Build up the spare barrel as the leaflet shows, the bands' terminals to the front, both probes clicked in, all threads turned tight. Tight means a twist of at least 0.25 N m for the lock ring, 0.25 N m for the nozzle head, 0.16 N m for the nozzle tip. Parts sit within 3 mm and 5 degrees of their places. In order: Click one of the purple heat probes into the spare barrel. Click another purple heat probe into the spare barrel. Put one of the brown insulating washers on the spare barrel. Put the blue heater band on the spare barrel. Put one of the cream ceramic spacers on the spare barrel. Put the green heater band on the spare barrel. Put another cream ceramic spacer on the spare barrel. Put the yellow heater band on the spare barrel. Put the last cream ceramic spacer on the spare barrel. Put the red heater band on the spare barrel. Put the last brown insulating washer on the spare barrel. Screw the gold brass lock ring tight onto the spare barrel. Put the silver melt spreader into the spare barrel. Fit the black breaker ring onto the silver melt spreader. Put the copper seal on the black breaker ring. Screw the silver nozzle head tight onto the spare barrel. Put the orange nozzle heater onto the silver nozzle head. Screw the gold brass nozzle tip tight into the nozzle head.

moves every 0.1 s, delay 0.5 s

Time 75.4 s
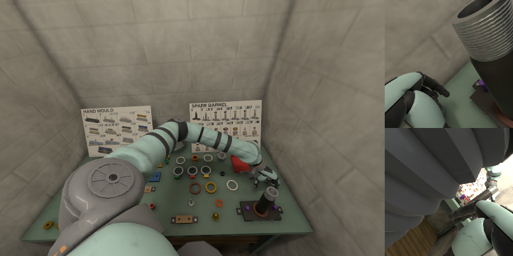C538 R553655220498593536480464591080t513490603i518589604m503590605e515601132 L571640322498599486401501517045t512500604i512422605m505463562e479575343 E545536

L511501508512524490500
L511502508511523489500
L510506508510523488500
L508508507509521488500
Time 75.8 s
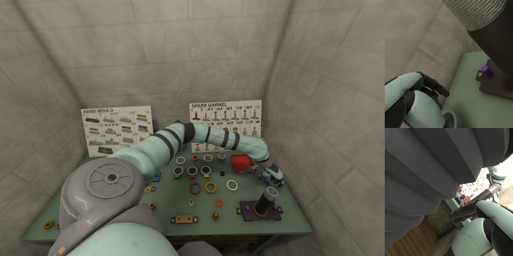C538 R553655220498593536480464591080t513490603i518589604m503590605e515601132 L577639327505600508414500551045t512500604i512422605m505463562e485576341 E545536

L504505503506513492500
hold
hold
L499498500
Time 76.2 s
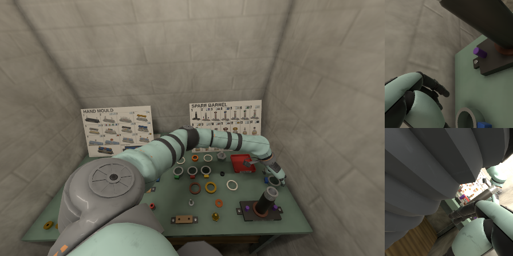C538 R553655220498593536480464591080t513490603i518589604m503590605e515601132 L583640331525595519438500578045t512500604i512422605m505463562e489581338 E545536

L500499500
L502505502500503500500
L505512503500505500500
L507516503
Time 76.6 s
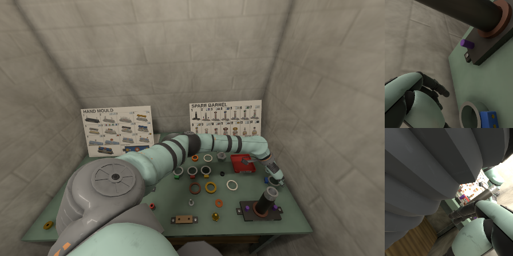C538 R553655220498593536480464591080t513490603i518589604m503590605e515601132 L585643332537591521451500587045t512500604i512422605m505463562e490585335 E545536

L507516503
L505512502
L503507501
L501503501
hold
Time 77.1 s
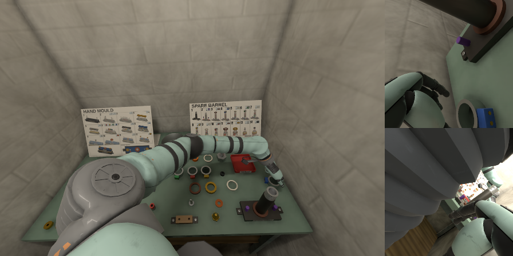C538 R553655220498593536480464591080t513490603i518589604m503590605e516601132 L586646333537591519455500589045t512500604i512422605m505463562e493587332 E545536

hold
hold
Lt500494500i500504500
hold
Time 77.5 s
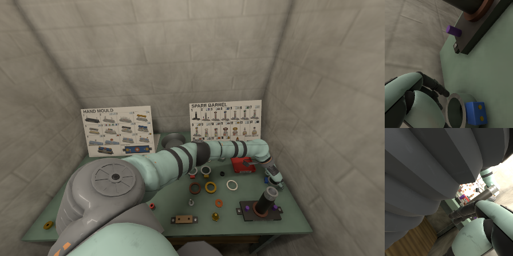C538 R553655220498593536480464591080t513490603i518589604m503590605e515601132 L589652334537591519455500589045t512500604i512422605m505463562e498589327 E545536

Li500504500
Lt500495500i500504500
Lt500495500i500504500
Li500504500
Lt500501500i500504500
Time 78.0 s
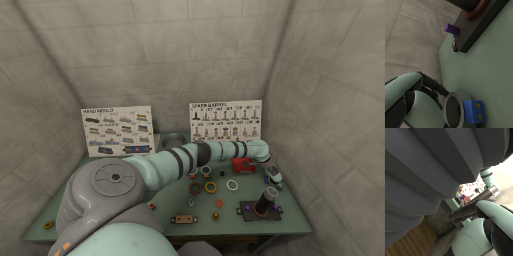C538 R553655220498593536480464591080t513490603i518589604m503590605e515601132 L589652335537591519455500589042t512497604i512424606m505463562e499589327 E545536

Lt501500500i501500500
Lt501495500i501504500m500500499
Lt501489500i501509500m500500497
Lt501487499i501512499
Lm500500497
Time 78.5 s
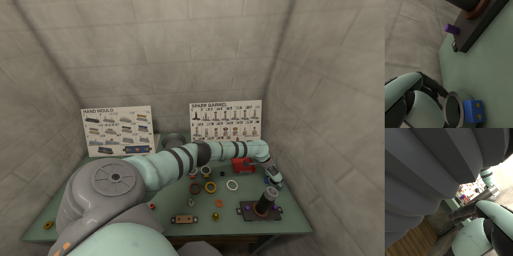C538 R553655220498593536480464591080t513490603i518589604m503590605e515601132 L589652335537591519455500589034t512493604i513429605m505463562e499589327 E545536

Lt501487499i501513499m500500497
hold
Lm500500497
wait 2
L498485499m500500498
L498469498500499500500
L495454495500492500500e479476527
L491445491500483500500m500499498
L487447486500477500500
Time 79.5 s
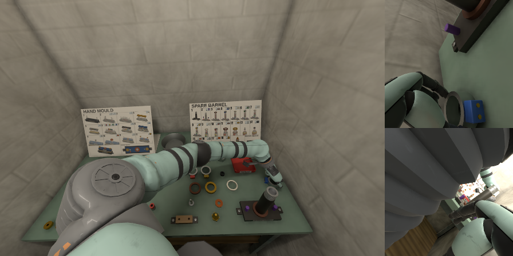C538 R553655220498593536480464591080t513490603i518589604m503590605e515601132 L589652335537591519455500589031t513490605i513430606m505463556e499589327 E545536

L485454482500474500500
L485462480499473500500
L485468481499472500500
L486472482499472500500
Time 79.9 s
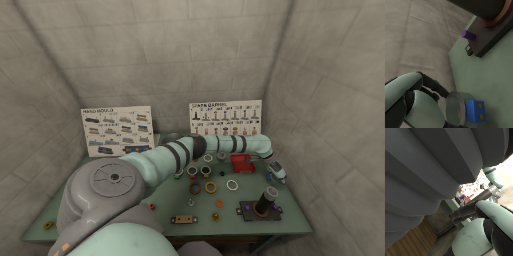C538 R553655220498593536480464591080t513490603i518589604m503590605e515601132 L588641334536591522450499587031t513490605i514430606m505463554e493584334 E545536

L486474482499472499500
L486477483500472499500
L486479483500471500500
L486482483500471501500
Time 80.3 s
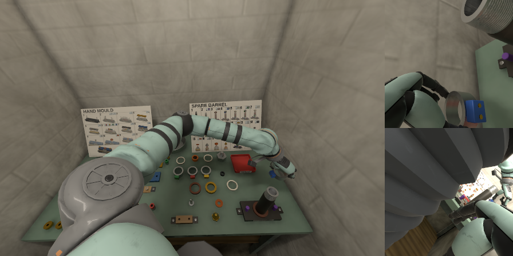C538 R553655220498593536480464591080t513490603i518589604m503590605e516601132 L582621327525590534421499562031t513490605i514430606m505462553e484568344 E545536

L486485482500472501500
L486487482500472501500
L485489483500471501500
L485492484501471501500
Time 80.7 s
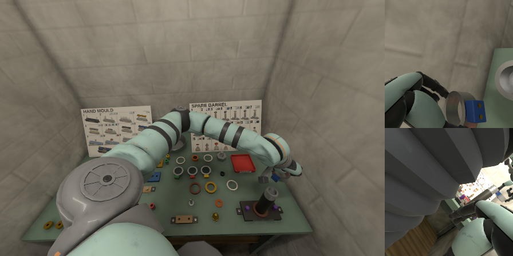C538 R553655220498593536480464591080t513490603i518589604m503590605e515601132 L575610320510590541403500523031t513490605i514430606m505462553e485564344 E545536

L485496484501472501500
L488503486500472501500
L492509490500474502500
L495507495500484502500
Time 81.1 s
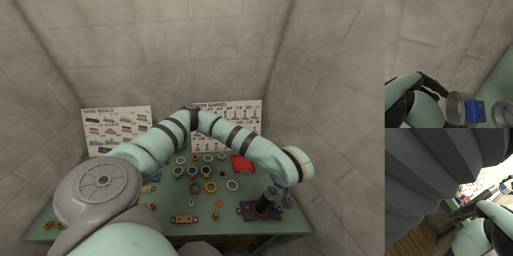C538 R553655220498593536480464591080t513490603i518589604m503590605e515601132 L569604312492591541402501480031t513490605i514430606m505462553e495561341 E545536

hold
hold
hold
hold
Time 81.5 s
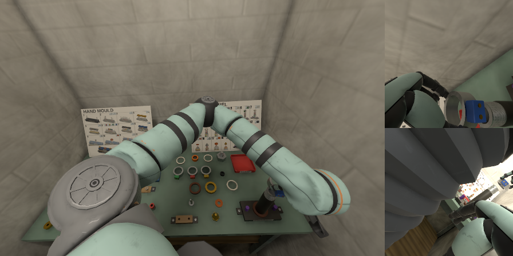C538 R553655220498593536480464591080t513490603i518589604m503590605e515601132 L562603306476591534419501441031t513490605i514430606m505462553e507551334 E545536

hold
L498498499
L498498500
hold
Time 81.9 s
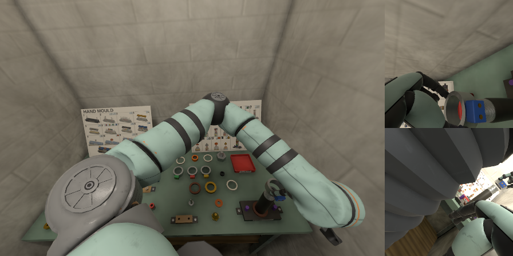C538 R553655220498593536480464591080t513490603i518589604m503590605e515601132 L561605305470590531428500430031t513490605i514430606m505462553e511547331 E545536

hold
hold
L498505500497499497500
L498513500494498495500
L498516500496498496500
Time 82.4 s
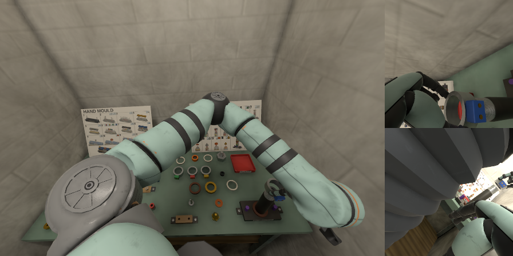C538 R553655220498593536480464591080t513490603i518589604m503590605e515601132 L561605305470590531428500431031t513490605i514430606m505462553e511547331 E545536

L498516500e497518502
L498514500498500498500
L499511500496500496500
L498506501492500492500
L497501501489500489500
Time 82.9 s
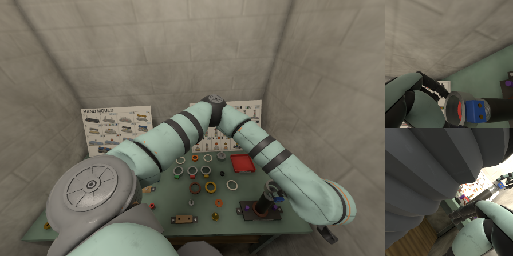C538 R553655220498593536480464591080t513490603i518589604m503590605e515601132 L561609305473593526429499429031t513490605i514430606m505462553e509551333 E545536

L496499502488500487500
L496499502487500487500
L497499502487500487500
L498499501487500487500
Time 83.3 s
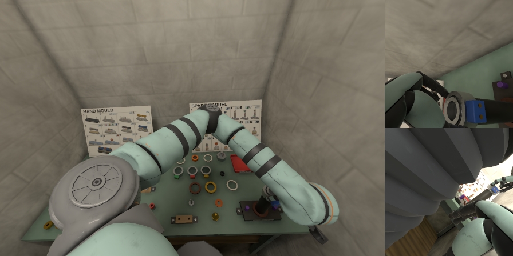C538 R553655220498593536480464591080t513490603i518589604m503590605e515601132 L561616304477595522430499429031t513490605i514430606m505462553e507558334 E545536

L497499501487500487500
L497500501487500487500
L497500502487500487500
L497500502487500487500
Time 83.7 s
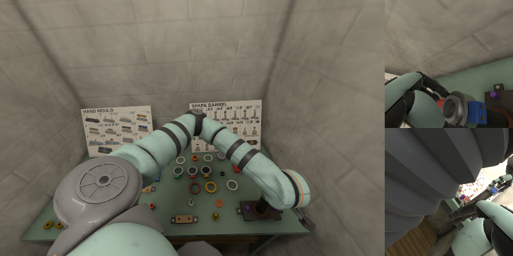C538 R553655220498593536480464591080t513490603i518589604m503590605e515601132 L561617305494600505430499429031t513490605i513430606m505462553e495565340 E545536

L497500501487500487500
L498500501487500487500
L498501501487500487500
L498501501487500487500
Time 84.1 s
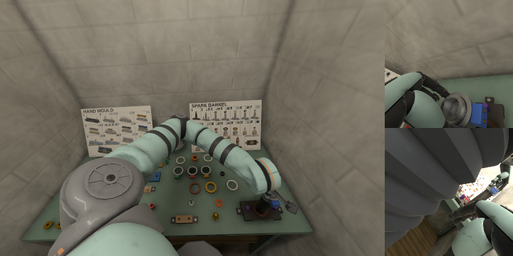C538 R553655220498593536480464591080t513490603i518589604m503590605e515601132 L560617305514598485430499429031t513490605i513430606m505462553e481572344 E545536

L498501501487500487500
L498504501489499488500
L498515500493499492500
L499528499
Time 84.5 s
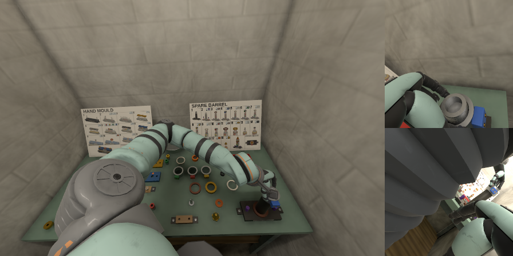C538 R553655220498593536480464591080t513490603i518589604m503590605e516601132 L560617305533588466429499429031t512490605i513430606m505462553e467578344 E545536

L500538499e497520488
L500543500
L500540500
L499535500
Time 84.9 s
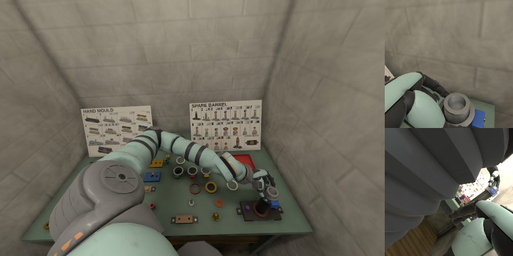C538 R553655220498593536480464591080t513490603i518589604m503590605e516601132 L560618305548573452430500429031t512490605i513430606m505462553e455585342 E545536

L499524499
L499515499
L500506500
hold
